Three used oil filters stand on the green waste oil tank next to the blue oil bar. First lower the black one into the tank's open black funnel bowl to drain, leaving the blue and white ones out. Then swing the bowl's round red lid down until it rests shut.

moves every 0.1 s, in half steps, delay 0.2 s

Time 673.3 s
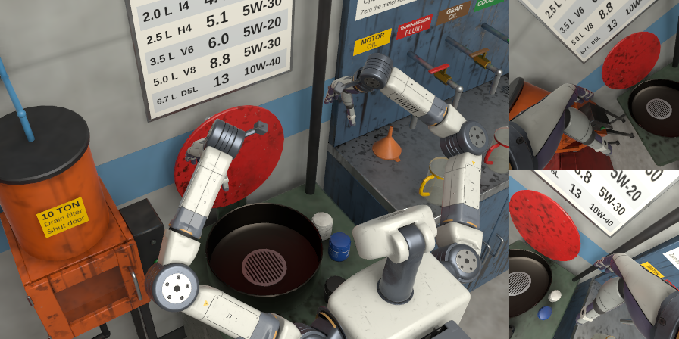C545 R562767571500600500451500587096t515488623i521606624m504606625r487607622l472604602e641766534 L474756500500600500549500413096t515512623i521394624m504394625r487393622l472396602e456751415

hold
R501510496
R501526488500502500500
R502552477500506500500
R502576467500510500500
R500594458500510500500
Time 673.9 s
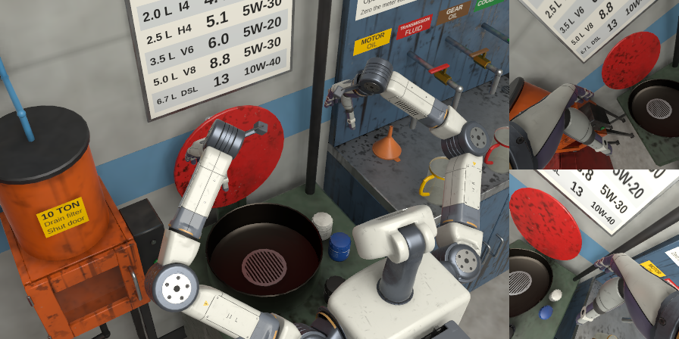C545 R562772568500600500453500588096t515488623i521606624m504606625r487607622l472604602e643768535 L474756500500600500549500413096t515512623i521394624m504394625r487393622l472396602e456751415

R501600454500510500500e532536503
R502602452498512499500e529532501
R502606452498512499500e523532502
R501604454500512500500
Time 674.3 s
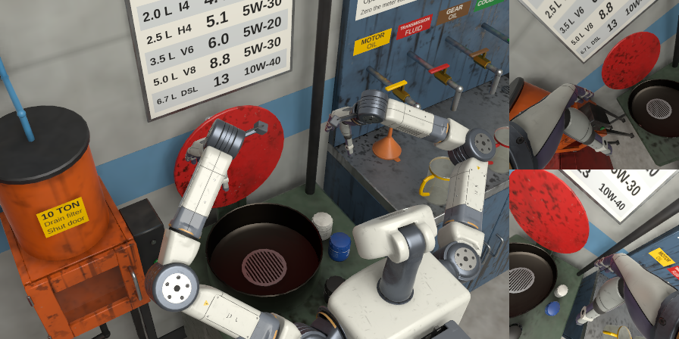C545 R562793559500600501460499592096t515488623i521606624m504606625r487607622l472604602e650776535 L474756501500600500549500413096t515512623i521394624m504394625r487393622l472396602e456751415

R502604452500512500500
R502604452497512500500
R502604452497510500500
R501604454500510500500e490530507
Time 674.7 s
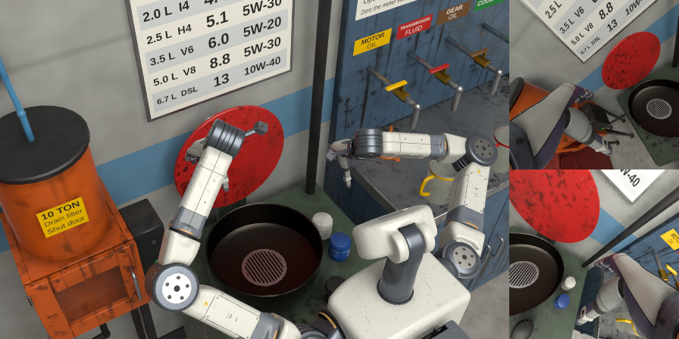C545 R562814549500600500468500595096t515488623i521606624m504606625r487607622l472604602e652783537 L474756500500600500549500413096t515512623i521394624m504394625r487393622l472396602e456751415

R499604453500512500500
R501604451498512499500
R502602452498510499500
R501602454500510500500
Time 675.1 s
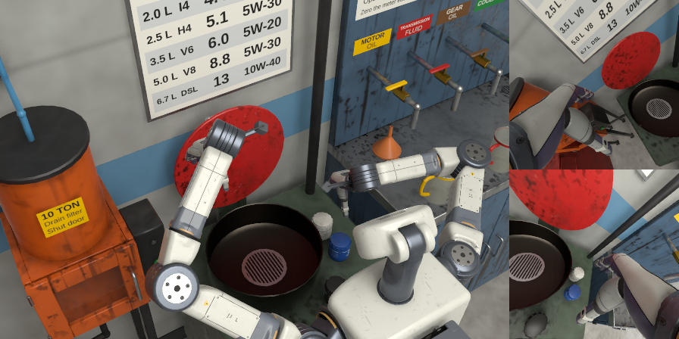C545 R563836540500600500476500597096t515488623i521606624m504606625r487607622l472604602e649791539 L474756500500600500549500413096t515512623i521394624m504394625r487393622l472396602e456751415

R501604454500512500500e459546512
R502606452500512500500e456550513 Le498502499
R501604454500510500500e455560507
R501606454500510500500e455568505
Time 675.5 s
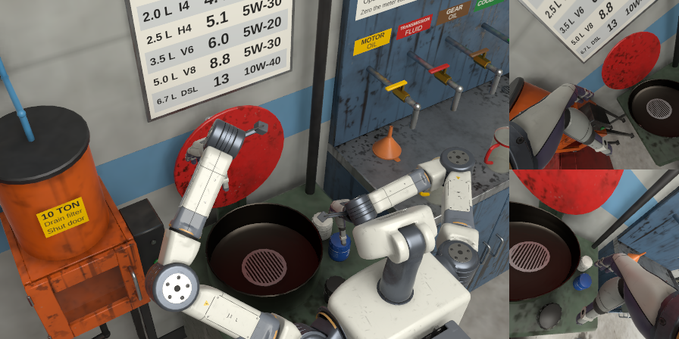C545 R563857530500600500484500599096t515488623i521606624m504606625r487607622l472604602e642801541 L474756500500600500549500413096t515512623i521394624m504394625r487393622l472396602e456751415

R502608457500510500500e456570500
R502604460500508500500e461568496
R501598464500506500500e466566493
R501582471e474554491
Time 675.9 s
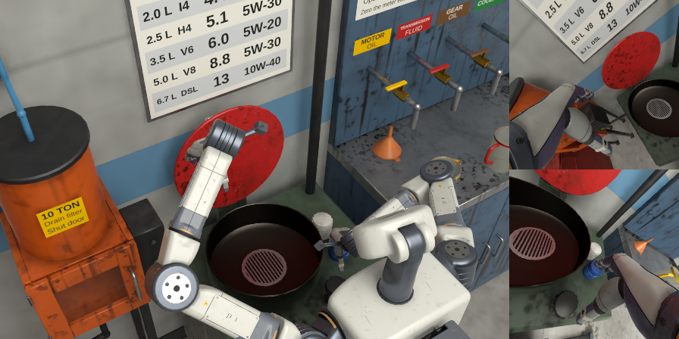C545 R563879521500600500491500600096t515488623i521606624m504606625r487607622l472604602e633815542 L474756500500600500549500413096t515512623i521394624m504394625r487393622l472396602e455751415

R501558481500502500500
R501532488
R501514496
hold
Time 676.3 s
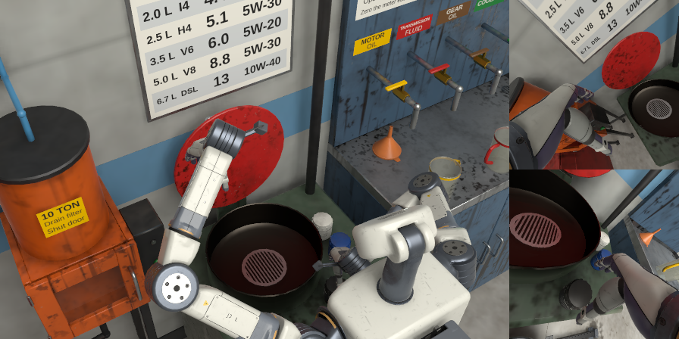C545 R563892517500600500493500600096t515488623i521606624m504606625r487607622l472604602e629824540 L474756500500600500549500413096t515512623i521394624m504394625r487393622l472396602e456751415

hold
hold
R502514501
R503530500
R504552501
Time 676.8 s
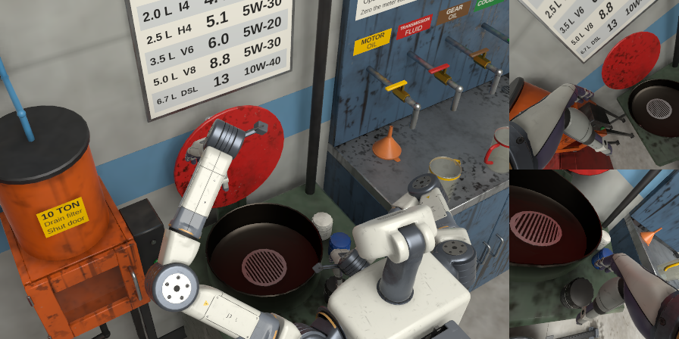C545 R563893517500600500492500600096t515488623i521606624m504606625r487607622l472604602e629824540 L474756500500600500549500413096t515512623i521394624m504394625r487393622l472396602e456751415

R503564502e496526492
R503564500
R500554500
R500542500
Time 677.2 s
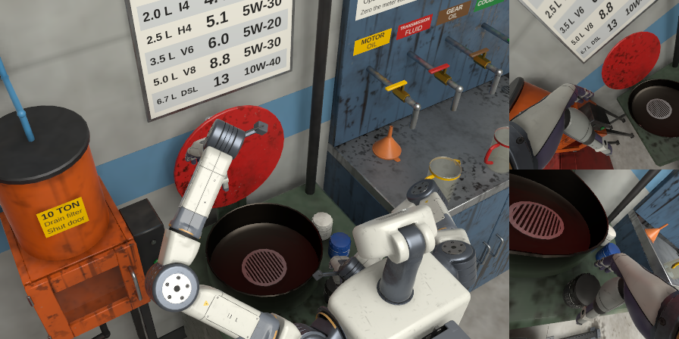C545 R564905517500600500493500600096t515488623i521606624m504606625r487607622l472604602e629830538 L474756500500600500549500413096t515512623i521394624m504394625r487393622l472396602e456752415

R500532500500500500500
R501518498
hold
hold
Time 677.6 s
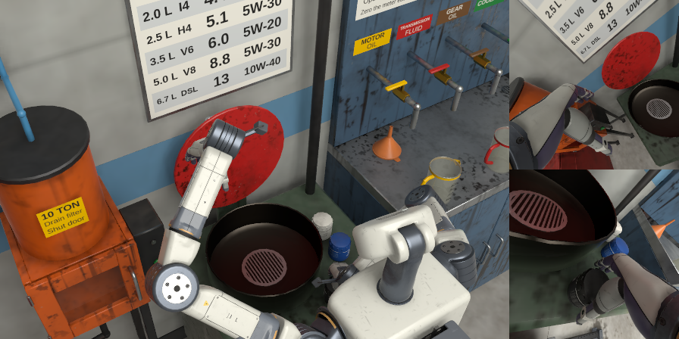C545 R564912517500600500493500600096t515488623i521606624m504606625r487607622l472604602e628834537 L474756500500600500549500413096t515512623i521394624m504394625r487393622l472396602e456752415

hold
Rt500511501i500489501m500488500r500488500l500491504
hold
Rt500513501i500487500m500488500r500489500l500494503
Rt500512500i500489500m500488500r500488500l501492503
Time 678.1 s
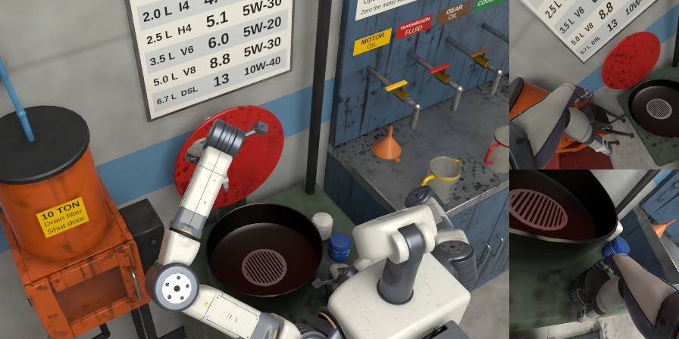C545 R564912517500600500493500600084t515497624i521596626m504597625r488597622l472597606e628834537 L474756500500600500549500413096t515512623i521394624m504394625r487393622l472396602e456752415

Rt500502500i500499500m500499500r500494500
Rt500508501i500498501m500500499r500496500
Rt500520500i500491501m500498500
Rt501530498i499485500m500493500
